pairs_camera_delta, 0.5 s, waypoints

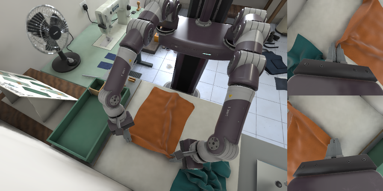R -70 189 626, 23 81 53, -90 39 -21, 2. L 122 256 574, -47 48 74, 0 -84 55, 6. Base. Camera 657, -4 -54 -84

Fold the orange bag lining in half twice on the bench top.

R: position x=-2 y=+7 z=-2 rotation rx=+0.1 ry=+0.8 rz=+1.2 grip=+16 | L: position x=-3 y=+7 z=-2 rotation rx=-0.1 ry=-1.9 rz=-3.0 grip=+11
